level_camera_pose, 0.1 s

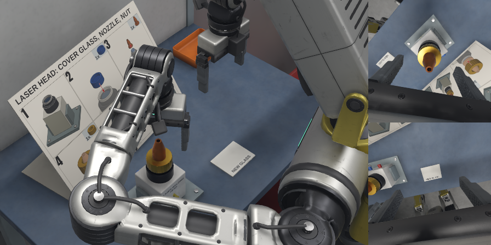R 78 788 887, 0 100 0, 68 0 73, 110. L -57 840 734, 0 100 0, -99 0 11, 97. Base. Camera 1039, 0 73 68, 100 0 0
R519697472500600500568500573110 L486710433500600500401500511097 B500500500

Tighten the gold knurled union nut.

L485700431500600500400500505110
